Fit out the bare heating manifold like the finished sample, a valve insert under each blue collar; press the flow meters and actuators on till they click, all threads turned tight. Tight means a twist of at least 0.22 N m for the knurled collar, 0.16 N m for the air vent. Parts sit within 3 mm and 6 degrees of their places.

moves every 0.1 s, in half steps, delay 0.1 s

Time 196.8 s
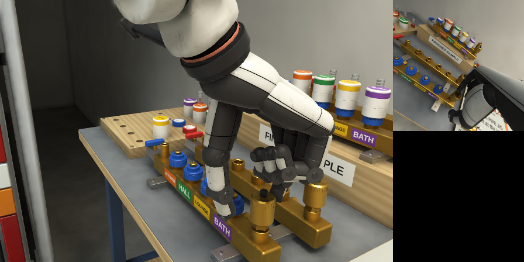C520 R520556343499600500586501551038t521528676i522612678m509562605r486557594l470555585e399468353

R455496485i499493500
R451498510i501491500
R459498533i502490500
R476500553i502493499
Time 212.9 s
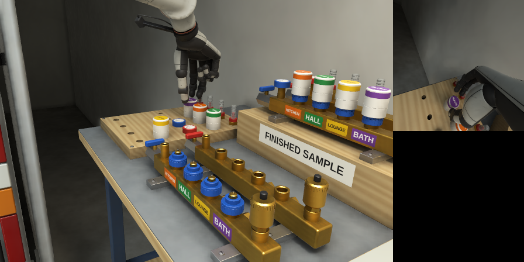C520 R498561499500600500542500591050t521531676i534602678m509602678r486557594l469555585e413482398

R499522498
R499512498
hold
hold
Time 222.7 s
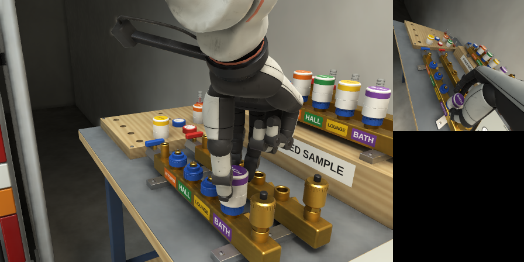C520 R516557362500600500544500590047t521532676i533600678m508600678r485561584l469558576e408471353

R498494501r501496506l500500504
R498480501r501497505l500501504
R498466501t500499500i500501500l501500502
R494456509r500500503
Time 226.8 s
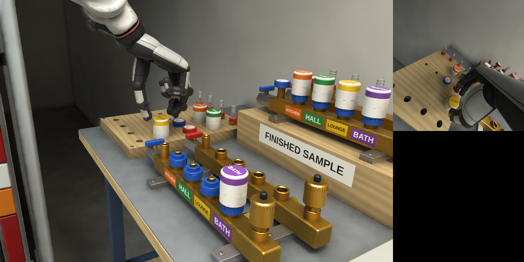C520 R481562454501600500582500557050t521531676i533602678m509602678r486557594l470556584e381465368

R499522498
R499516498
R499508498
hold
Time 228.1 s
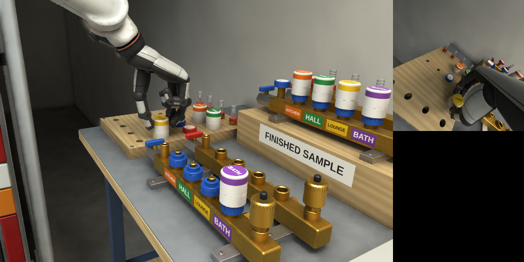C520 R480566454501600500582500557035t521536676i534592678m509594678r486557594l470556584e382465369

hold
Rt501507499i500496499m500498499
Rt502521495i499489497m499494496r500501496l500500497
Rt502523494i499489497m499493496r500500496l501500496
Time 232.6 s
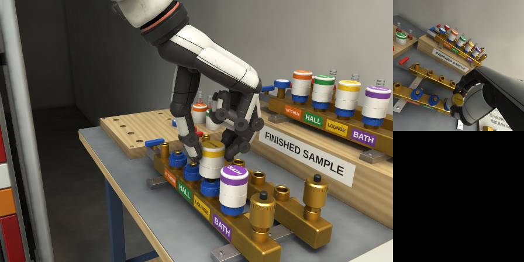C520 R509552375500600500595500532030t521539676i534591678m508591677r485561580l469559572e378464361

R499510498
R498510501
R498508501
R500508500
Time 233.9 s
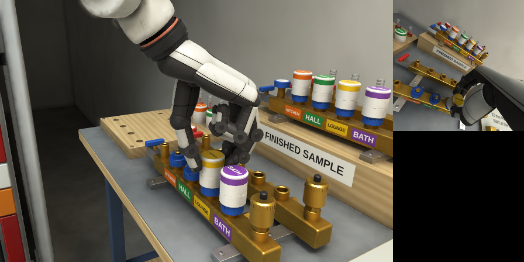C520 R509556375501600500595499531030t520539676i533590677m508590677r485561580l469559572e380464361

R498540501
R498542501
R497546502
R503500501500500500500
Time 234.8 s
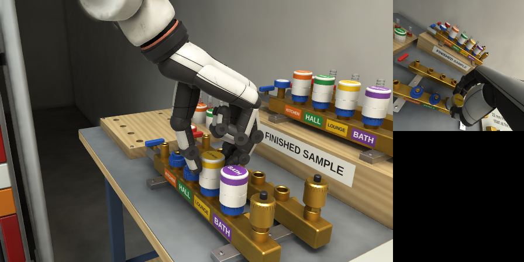C520 R509557375501600500595499531030t520537676i533588677m508589676r485561580l469559572e380464361

R500500500
hold
hold
hold
R500498500
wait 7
Rr501500500
Rt502518496i499493498m500493498l499500500
Rt500501500i500499500m500499500
Rt500499500i500501500m500501500
Rt500499500i500502500m500502500
R497500499t500499500i500502500m500502500
Rt500498500i500503500m500503500
Rt501495499i500508500m500508500r499499502l501500502
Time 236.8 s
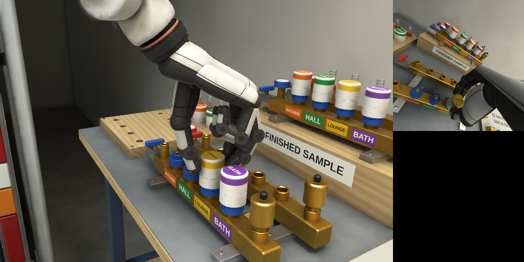C520 R509557375501600500595499531035t520534677i534591677m508591677r486561580l467559572e379464361

Rt501497500i500508501m500508501r499497509l502496505
Rt501499500i500506501m501506501l502497509
Rr500499504l501499505
R500492500r500500503l501500504
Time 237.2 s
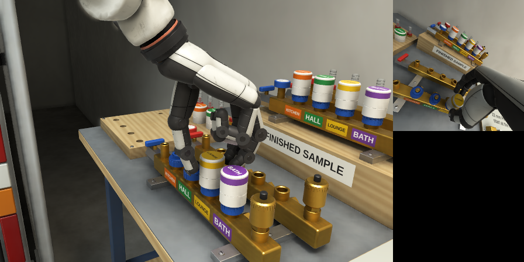C520 R509557375501600500595499531048t521531676i534600678m509600678r485558588l469556580e379464361

R500476500t501501500i500501500m500501500r500500503
R502464506t501500500i500502500m500502500l500500502
R500462514500498500500r500500503l500500502
R499468537500492500500
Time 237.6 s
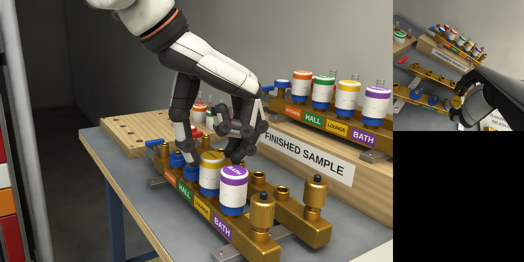C520 R509551376502600500595498531049t521532676i534601678m509602678r486558591l469556582e378464361

R496474566500486500500r500500502l501500502
R497480587500482500500
R496486600500480500500l501500501
R498492603500478500500
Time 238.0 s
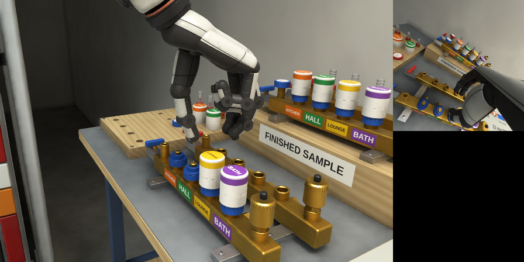C520 R509547388501600500592499540049t521531676i534602678m509602678r486558593l470556585e379464362

R496494604501478502500
R498496606503478501500
R498498606502478499500
R496500604502478499500
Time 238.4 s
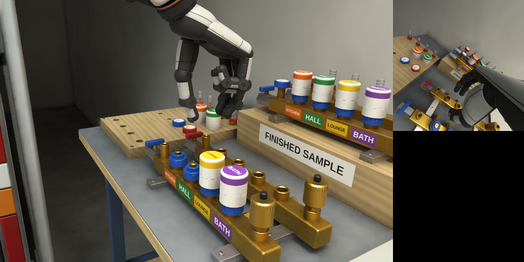C520 R508545411501600499584500554049t521531676i534602678m509602678r486558594l470556585e384465364

R496498607503478501500
R496500604503478501500
R496500604504478499500
R498500606504478499500
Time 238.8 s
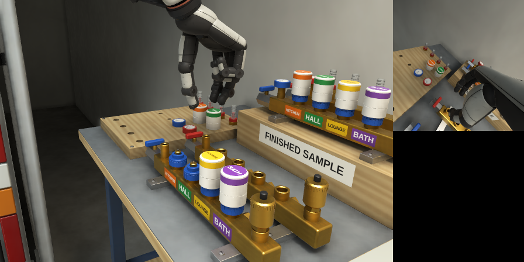C520 R508545433501600499574500567049t521531676i534602678m509602678r486558594l470556585e392466369

R498500606502478499500
R496504604502478499500
R496508604504478499500
R497514602504478499500
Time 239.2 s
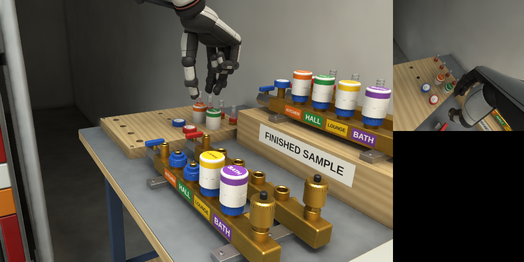C520 R507546459501600499560501580049t521531676i534602678m509602678r486558594l470556585e403471380

R497520599502480499500
R497528587503482501500
R500536570504482499500
R500540546504486499500
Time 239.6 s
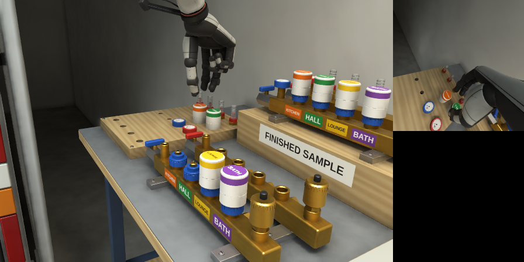C520 R506551480501600499548501588049t522531676i534602678m509602678r486558594l470556585e412478390

R500536524502492499500
R500524507502496499500
R500510500
hold
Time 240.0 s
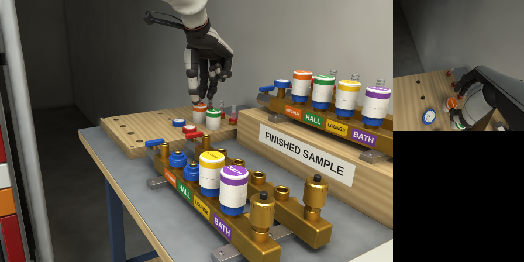C520 R506558485501600499542500591049t521531676i534602678m509602678r486558594l470556585e414480392

R501498497
hold
hold
hold
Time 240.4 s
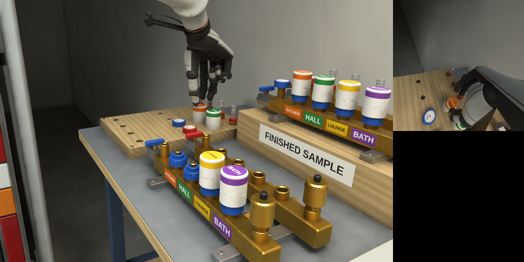C520 R506558485501600500542500591049t521531676i534602678m509602678r486558594l470556585e414480392

R499498496
hold
R501496497
hold
R499498498
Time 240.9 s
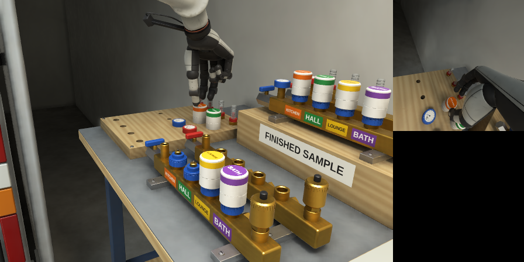C520 R506558485501600500542500591049t521531676i534602678m509602678r486558594l470556585e414480392

hold
R493510497
R492520496
R493528497
R498528497
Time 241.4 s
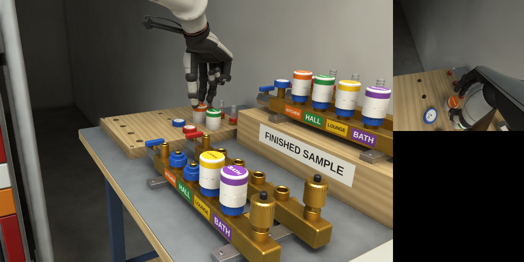C520 R506560485501600500542500591049t521531676i534602678m509602678r486558594l470556585e414480392

R499522498
R499516498
hold
R499502498
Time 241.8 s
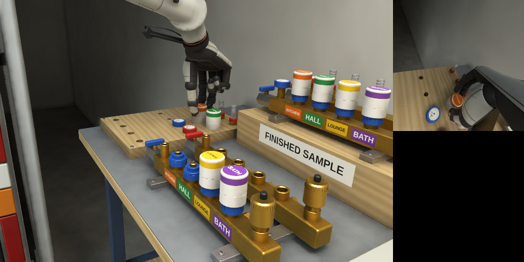C520 R505566485501600500542500591049t521531676i534602678m509602678r486558594l470556585e414480392

hold
Rt500504500i500495500m500495500
hold
Rt500504500i500494500m500495500
Rt500503500i500494500m500495500
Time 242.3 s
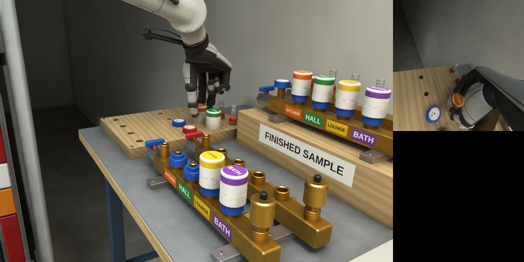C520 R505566485501600500542500591043t522534676i534598678m509598678r486558594l470556585e414480392

Rt500503500i500494500m500495500
Rt500503500i500494500m500495500
Rt500499500i500499500m500495500
Rm500495500
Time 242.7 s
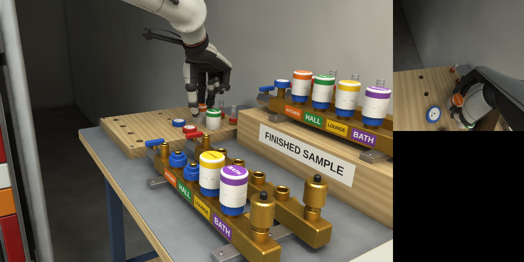C520 R505566485501600500542500591034t522537676i534592679m509593678r486558594l470556585e414480392

Rt500507499i499495499m500498499l500500499
Rt501521495i498489497m499494497r500500496l500500496
Rt501523495i498489497m499493497l501500496
Rt502523494i498488496m500491496r500500496l501501496
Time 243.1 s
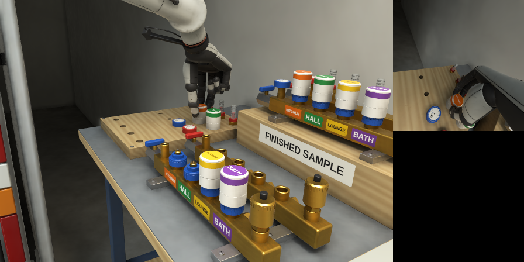C520 R505566485501600500542500591032t521537676i534590678m509590678r486558592l470556583e414480392

Rt503524494i498487496m500490496r500500496l501501496
Rt503525493r500501496
Ri498487496r500501496l500501497
Rt504526493i498486496m500489496r500501496l500501497
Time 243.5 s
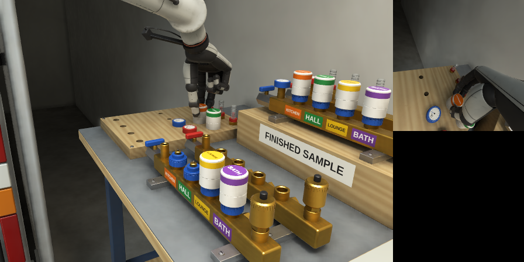C520 R505566485501600500542500591031t521538676i533590678m509590678r486558587l470557578e414480392

Rt504527492r500501496l500501497
R498486497t504528492m499488495r500501496l500501497
R499464496i498485495l500501497
R499442484t504530491i498484495m499487495r499502498
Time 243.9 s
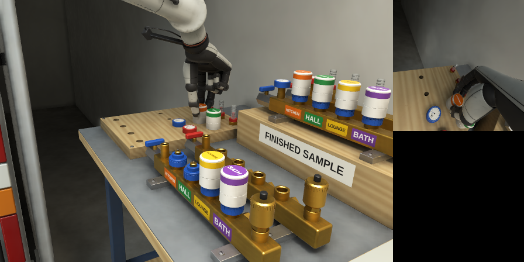C520 R505566484501600500542500591030t521539676i534590678m509590678r486559582l469558574e414480392

R495430467t504532490i498482494m500486494
R490432444t503533489i497482494r499502499
R487442421
R486458405m499485494
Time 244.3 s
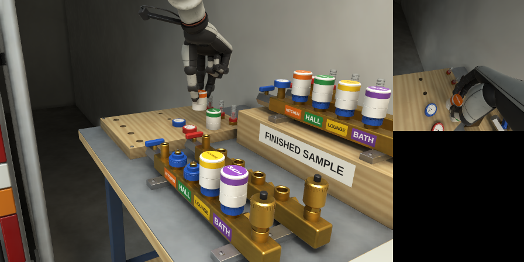C520 R504551476502600500542499591029t522539676i535589678m509591678r485561580l469559572e408474384

R485470396
R485480394499498503500
R487488393
R486494391
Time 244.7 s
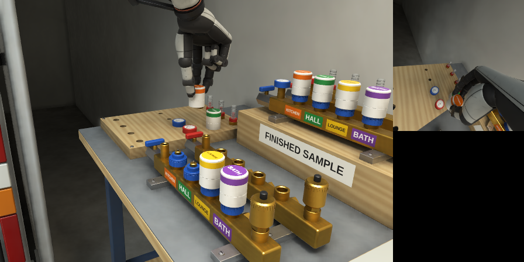C520 R502546457502600501542498591029t522539676i534589678m508591678r485561580l469559572e401470376

R483496390
R483500390
R483502390
R484504392
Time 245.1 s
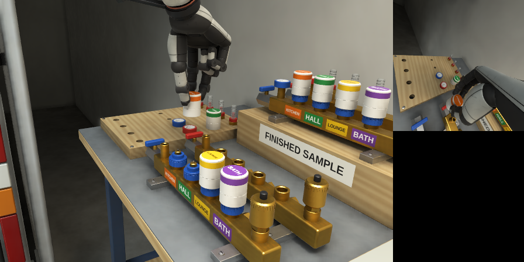C520 R499545434502600501542498591029t522539676i534589678m508591678r485561580l469559572e392466368

R486506391
R486510403
R487514414
R491518434
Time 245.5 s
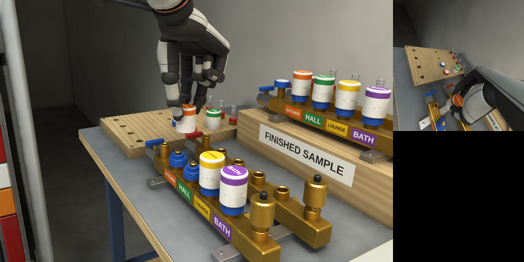C520 R496546411502600501542498591029t522540676i534589678m508591678r485561580l469559572e385465363

R495520457
R497518478
R499510491
hold
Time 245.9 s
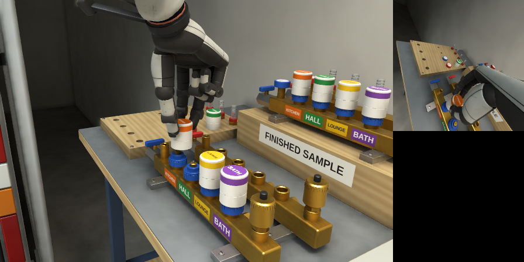C520 R495550401501600500542499591029t522540676i534589678m508591678r485561580l469559572e384465362

hold
R497498499
hold
hold
R497500499
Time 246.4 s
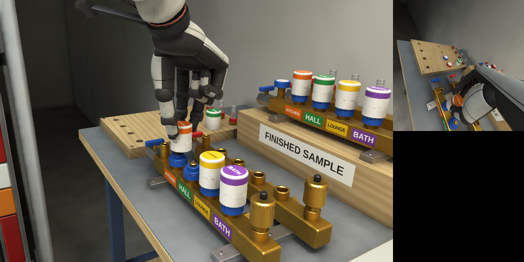C520 R495551401501600500542500591029t522540676i534589678m508591678r485561580l469559572e385465362

hold
hold
hold
R498500501t501532489m501484493
R494504502
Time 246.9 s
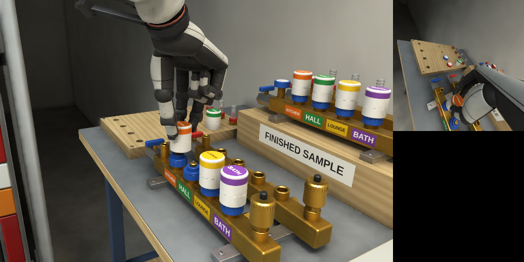C520 R494551401501600500542500591029t522540676i534589678m508591678r485561580l469559572e385465362

R491506501
R493508500
R497508499
R500510500
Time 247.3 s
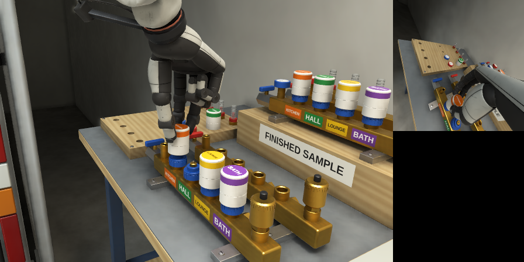C520 R493553401501600500542500591029t521540676i534588678m509592678r485561580l469559572e384465362

R500510500
R500510500
R499508498
R499510498
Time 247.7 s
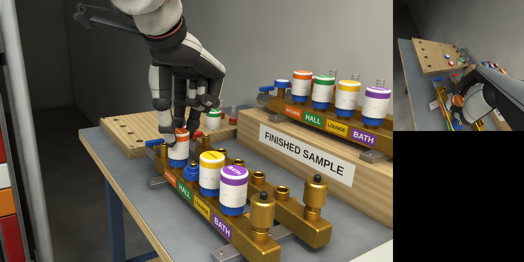C520 R493555401501600500542500591029t521539676i534588678m509592678r485561580l469559572e385465362

R499514498
R500516500
R500520500t503532489i496485495
R499524498
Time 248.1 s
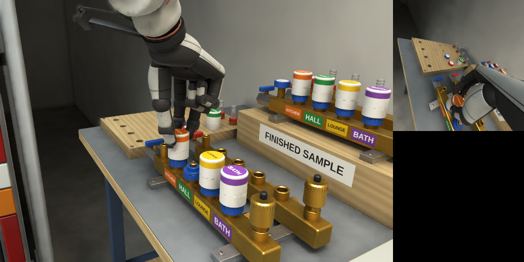C520 R493555401501600500542500591029t521539676i534588677m509591677r485561580l469559572e385465362

R501528497500498500500
R502532499
R502536499
R502540499
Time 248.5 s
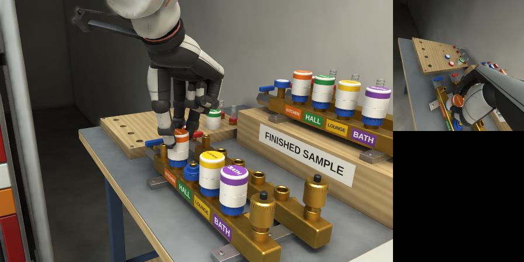C520 R493555401502600501541499591029t521538676i534587677m509591677r485561580l469559572e385465362

R503500501500500500500
R502500499
hold
hold
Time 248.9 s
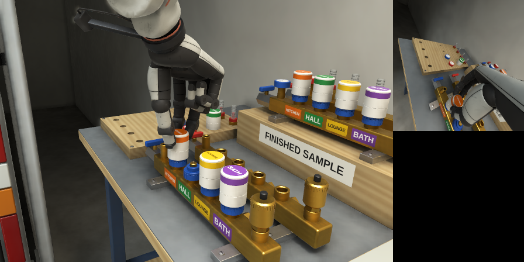C520 R493555401502600501541499591029t521538676i534587677m509590677r485561580l469559572e384465362

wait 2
R502502499498500501500
Rt502526493i498489497m499489496
Rt501509498i499496499m500496499
Rt500499500i500501500m500501500
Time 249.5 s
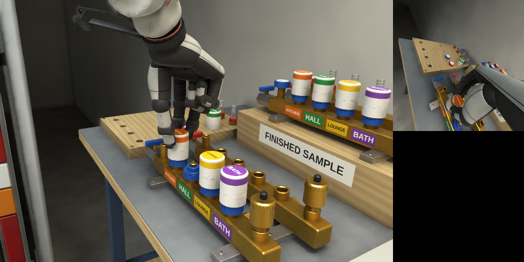C520 R493555401501600500541499591030t521538676i534587677m509590677r485561580l469559572e385465362

R501502497t500499500i500501500
Rt500499500i500502500m500502500
Rt500498500i500502500m500502500
Rt500495500i499507500m500507500r500499502l500499502
Rt500494500i499511500m500508500r500500505
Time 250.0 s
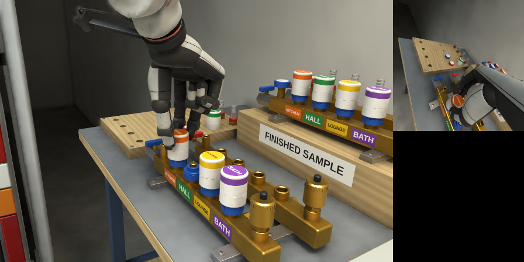C520 R493556401501600500541500591039t521534676i534593678m509595677r485561580l469559573e385465362

R500498500t500498500r500498505l501497507
Rm500502501r501495506l501499505
R498496501t500501501i500500501r501497506l502497505
R497482499r500498505l501498504
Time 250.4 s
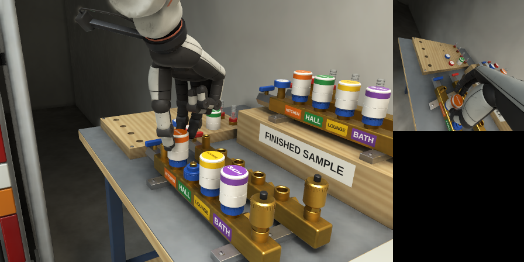C520 R494555401501600500541500591049t521531676i533602678m509601678r486556588l469556579e385465362

R498466501i501500500m500501500l501499504
R503460508500498500500r500500503
R505464521501494502500t500499500l500501502
R515472546500486500500i500501500r500501502l500501502
